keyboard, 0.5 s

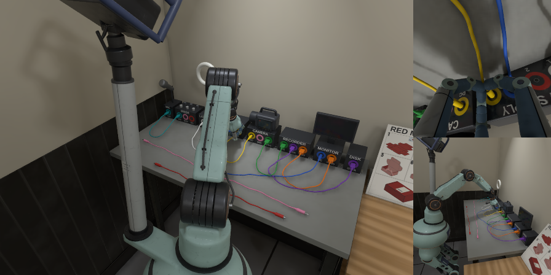R 117 751 1158, 19 94 28, -6 -28 96, 0, tips 0 -1 131, 9 6 131, -8 3 131. Base. Camera 786, -2 54 84, 100 4 0

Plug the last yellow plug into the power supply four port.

> thumb 0 -9 7 index 12 6 10 middle -11 7 10
